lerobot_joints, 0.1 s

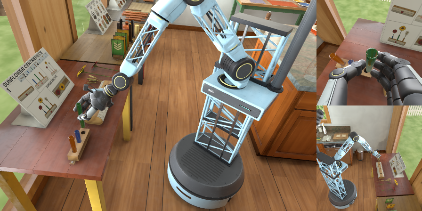R joints 32 38 5 110 36 -19 61, 761 -425 156, 56 -47 -68, -64 -77 1, 18, tips 0 -20 176, 30 17 178, 0 21 179, -30 15 178. Torso joints 503. Base. Camera 1142 337 881, -61 -48 -63, -66 75 7
{"j1.pos": 32.4, "j2.pos": 37.8, "j3.pos": 5.1, "j4.pos": 110.4, "j5.pos": 35.6, "j6.pos": -18.6, "j7.pos": 61.0, "grip.pos": 12, "thumb_x.pos": 0.0, "thumb_y.pos": -20.2, "thumb_z.pos": 175.8, "index_x.pos": 30.3, "index_y.pos": 17.2, "index_z.pos": 177.6, "middle_x.pos": 0.0, "middle_y.pos": 20.9, "middle_z.pos": 178.6, "ring_x.pos": -30.3, "ring_y.pos": 15.0, "ring_z.pos": 177.6, "t1.pos": 503.4, "forward.pos": 0.0, "left.pos": 0.0, "turn_left.pos": 0.0}

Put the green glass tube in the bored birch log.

{"j1.pos": 38.6, "j2.pos": 35.3, "j3.pos": 7.1, "j4.pos": 112.2, "j5.pos": 31.1, "j6.pos": -15.7, "j7.pos": 61.5, "grip.pos": 2, "thumb_x.pos": 0.0, "thumb_y.pos": -17.9, "thumb_z.pos": 174.3, "index_x.pos": 30.3, "index_y.pos": 16.8, "index_z.pos": 177.6, "middle_x.pos": 0.0, "middle_y.pos": 16.6, "middle_z.pos": 177.4, "ring_x.pos": -30.3, "ring_y.pos": 15.2, "ring_z.pos": 177.6, "t1.pos": 503.3, "forward.pos": 0.1, "left.pos": 0.0, "turn_left.pos": 0.0}
